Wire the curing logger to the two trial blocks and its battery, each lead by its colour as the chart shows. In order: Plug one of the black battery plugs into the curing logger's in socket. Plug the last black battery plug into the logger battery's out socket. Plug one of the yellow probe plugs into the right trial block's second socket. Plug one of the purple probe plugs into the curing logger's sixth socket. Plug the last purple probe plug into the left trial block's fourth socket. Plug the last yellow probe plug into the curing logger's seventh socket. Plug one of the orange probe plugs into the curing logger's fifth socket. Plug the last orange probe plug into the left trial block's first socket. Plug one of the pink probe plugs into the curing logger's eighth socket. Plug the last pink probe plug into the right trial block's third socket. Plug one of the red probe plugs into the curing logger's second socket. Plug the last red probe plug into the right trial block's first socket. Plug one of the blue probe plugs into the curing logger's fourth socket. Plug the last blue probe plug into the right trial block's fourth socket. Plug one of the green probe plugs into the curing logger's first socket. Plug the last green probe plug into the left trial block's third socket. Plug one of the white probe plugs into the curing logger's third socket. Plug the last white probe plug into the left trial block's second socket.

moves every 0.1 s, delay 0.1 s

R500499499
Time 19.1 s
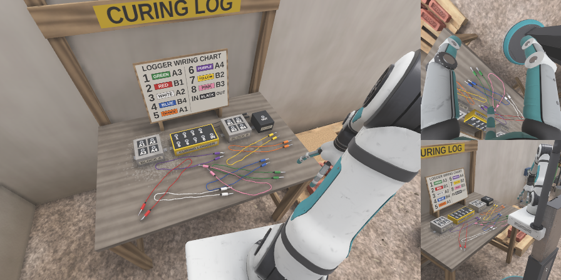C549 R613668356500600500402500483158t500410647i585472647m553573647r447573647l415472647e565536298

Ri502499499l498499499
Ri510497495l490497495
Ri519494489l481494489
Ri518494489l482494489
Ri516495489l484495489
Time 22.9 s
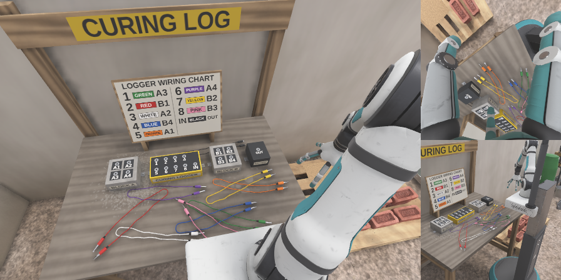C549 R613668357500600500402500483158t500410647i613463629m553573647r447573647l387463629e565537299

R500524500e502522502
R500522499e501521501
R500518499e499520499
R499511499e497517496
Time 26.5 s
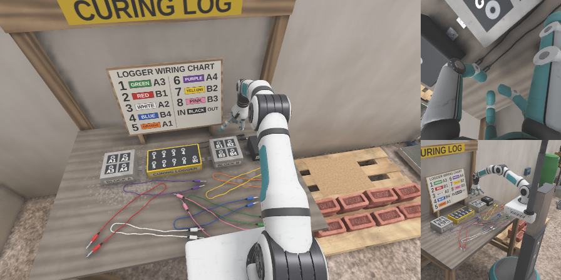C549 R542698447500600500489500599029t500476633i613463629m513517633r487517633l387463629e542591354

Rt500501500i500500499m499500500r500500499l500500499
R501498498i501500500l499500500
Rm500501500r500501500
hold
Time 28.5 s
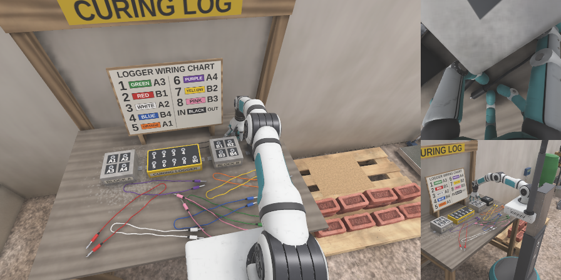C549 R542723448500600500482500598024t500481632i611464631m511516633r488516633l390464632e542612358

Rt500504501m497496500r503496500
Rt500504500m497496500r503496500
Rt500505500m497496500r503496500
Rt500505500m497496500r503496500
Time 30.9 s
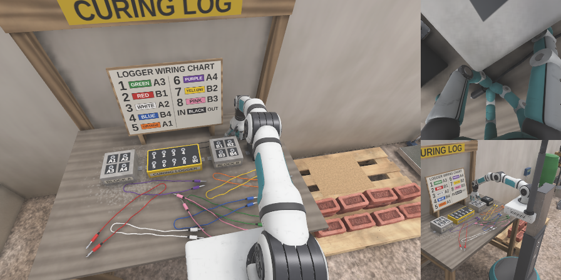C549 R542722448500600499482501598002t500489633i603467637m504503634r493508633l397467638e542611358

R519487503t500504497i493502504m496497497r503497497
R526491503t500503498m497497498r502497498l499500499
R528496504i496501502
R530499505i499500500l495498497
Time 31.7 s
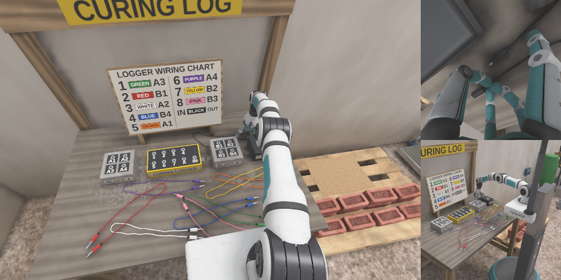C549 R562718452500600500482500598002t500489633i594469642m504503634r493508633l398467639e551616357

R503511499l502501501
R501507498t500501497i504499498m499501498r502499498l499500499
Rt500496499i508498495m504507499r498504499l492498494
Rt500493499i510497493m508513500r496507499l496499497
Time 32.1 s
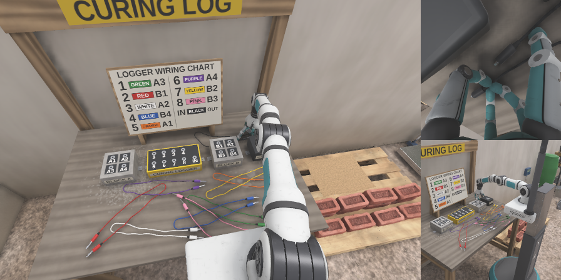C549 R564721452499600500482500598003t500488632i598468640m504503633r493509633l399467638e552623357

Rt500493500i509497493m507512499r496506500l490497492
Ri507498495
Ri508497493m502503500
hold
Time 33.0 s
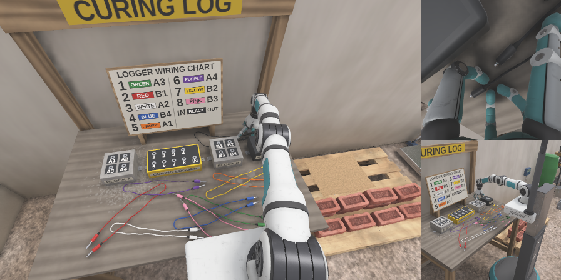C549 R564721452500600500482500598023t500481632i611464631m512516633r488515633l387464629e552622357

R500469499i502500498
R500463498500501500500
R500462499500509500500i502499498
R500468499500519500500i505499496
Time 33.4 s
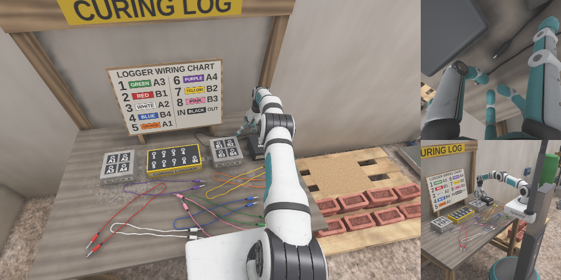C549 R564711452500600500482500598023t500481632i609465633m512516633r488515633l387464629e552610357

R500479498500530500500
R500487498500539500500i504499496
R500492499500543500500
R500493499500543500500
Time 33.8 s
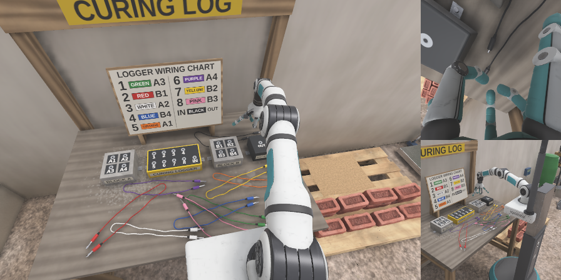C549 R564699452500600500525500597023t500481632i612464630m512516633r488515633l387464629e552602356

R500493499500543500500
R500493499500543500500
R500494499500543500500
R500495498500543500500
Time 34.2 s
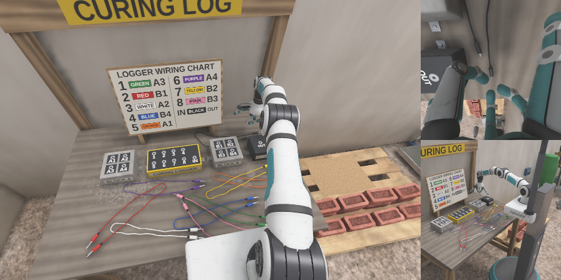C549 R563697452500600500579500562023t500481632i613464629m512516633r488515633l387464629e552601356

R500494498501543500500
R500494498501543500500
R500494498500543500500
R500495499500543500500
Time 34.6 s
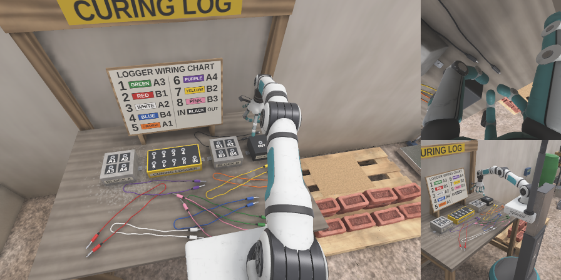C549 R563695452500600500600500501023t500481632i613464629m512516633r488515633l387464629e552599356

R499497499500543500500
R499500498500543500500
R499503498500543500500
R499504499500543500500
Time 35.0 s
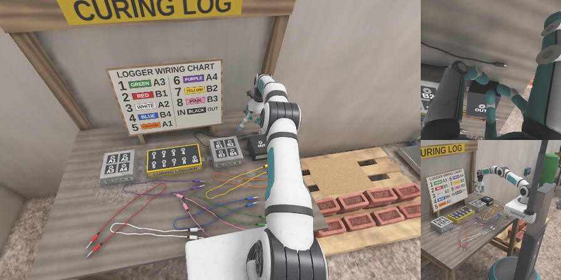C549 R563694452500600500580500440023t500481632i613464629m512516633r488515633l387464629e552599356

R499506499500542500500
R500506499501539500500
R500504498501526500500
R500501498500512500500
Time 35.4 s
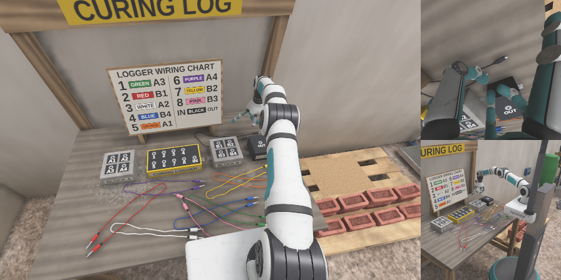C549 R563697452500600500530500405023t500481632i613464629m512516633r488515633l387464629e552601356

hold
hold
hold
R501516498t500498500m501501500r499502500
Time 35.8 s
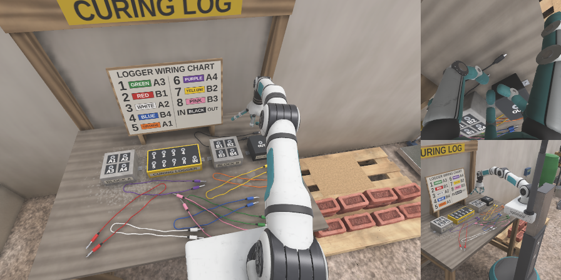C549 R563698452500600500519500402023t500481632i613464629m512516633r488515633l387464629e552601356

R502534497
R503541497
R503537498
R502531497501499500500
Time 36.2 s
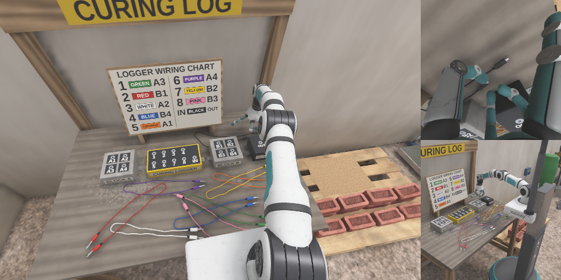C549 R563707451500600499520499402026t500479632i613464629m512517633r488517633l387464629e552609357

R501525497
R500515498
R500509499
R500504499
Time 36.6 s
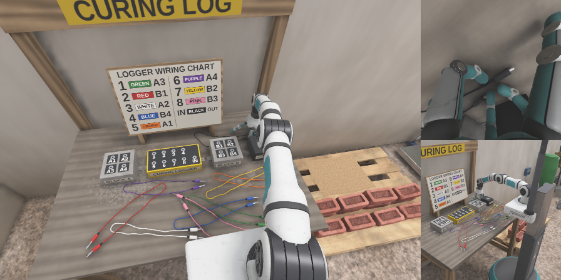C549 R564721451500600500521500402027t500479632i613464629m512517633r487517633l387464629e552618357

R500502499
hold
hold
Rt500502500m499498500r501499500
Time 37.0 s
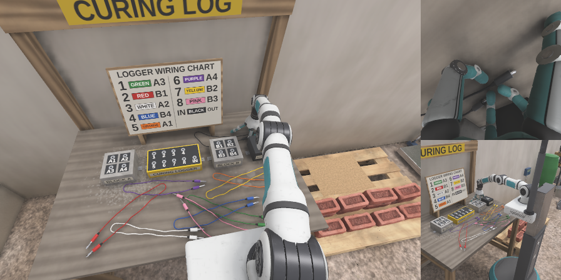C549 R564723451500600500521500402027t500479632i613464629m512517633r487517633l387464629e552620357

Rt500505500m497496500r503496500
hold
Rt500505501m497496500r503496500
Rt500504501m497496500r503496500
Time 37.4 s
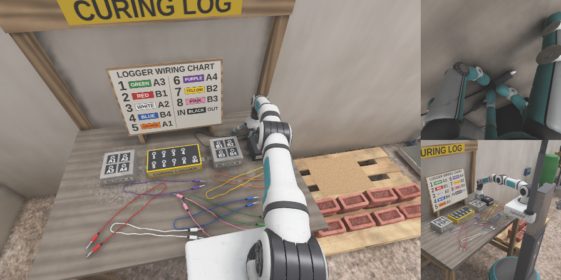C549 R564722451500600500521500402018t500483632i613464629m510514633r490514633l387464629e552620357

Rt500505500m497496500r503496500
Rt500506500m497496500r503496500
Rt500506500m496495500r503495500
Rt500505500r503495500
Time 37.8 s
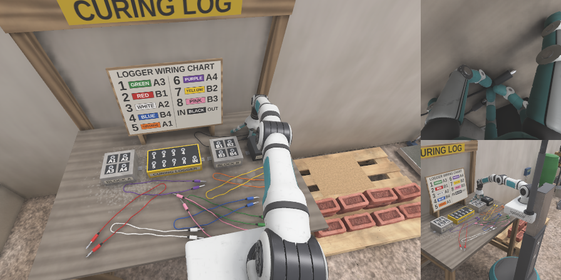C549 R564722451500600500521500402007t500489633i613464629m507509633r493510633l387464629e552620357

Rt500499499m499500499r504495500
Rm500500498r505494500
Rr506494499
Rt500501499r505494499
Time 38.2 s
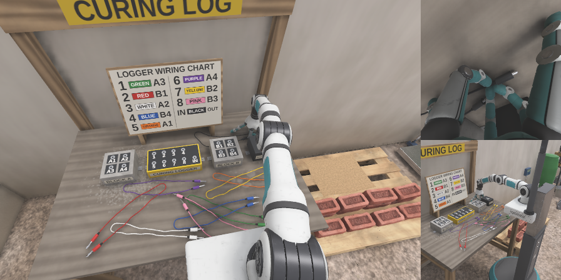C549 R564722451500600500521500402005t500488634i613464629m508509634r495505635l387464629e552620357

Rm498499499r502499499
Rt500504497i498500502m497497498r503498497l501500501
Rt500507495i495501504m495495496r505497495l504501504
Rt500508494i494502505m495494495r506495494l506502505
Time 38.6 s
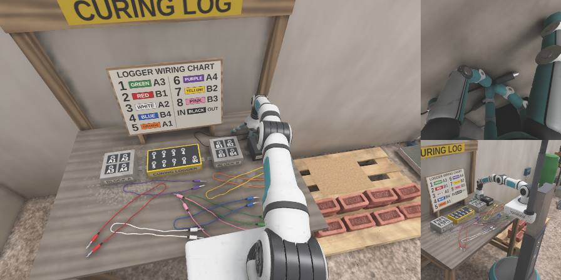C549 R564722451500600500521500402003t500488633i612464630m507508633r496503634l388464630e552620357

Rt500507495i494502505m496496496r505496495l507502506
Rt500505496i494502505r504497497l506502505
Ri494502505l506502505
Ri494502505l506502505
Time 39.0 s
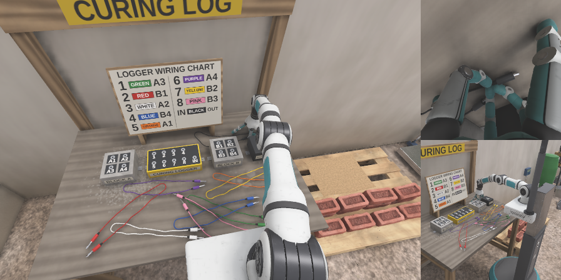C549 R564722451500600500521500402002t500489633i606466635m507508633r496503634l394466635e552620357

R501498498t500506495i494502504r505496496
R500487498t500507495i494502504m496496496l505502504
R500473498i494502504m495495495r506495495
R500456498t500505496i493502504m496497497r504497497
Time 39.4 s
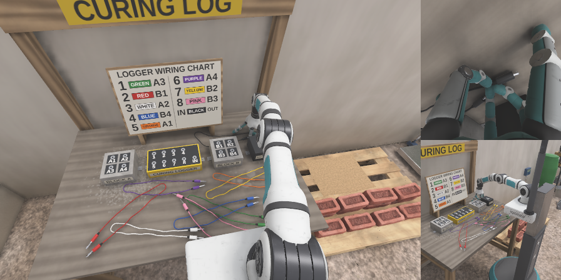C549 R564719451500600500521500402001t500489633i600468639m507508633r496503634l399467639e552618357

R499448495500499500500t500503497i493502504m497498498r503498498l501500500
R493451488500494500500t500504497i496501502l499499499
R487461479499488500500
R482475471499481500500t500504497l496498497
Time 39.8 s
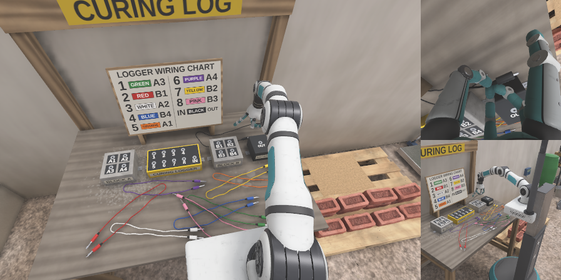C549 R562699448500600501527501404002t500489633i594469643m507508633r496503634l402468641e552597355

R480487466500475500500
R478494462500470500500i501500500
R476497461499466500500t500505496i499500500m497497497r504497497l498500498
R476498462499464498500t500506496i497501501l499500499
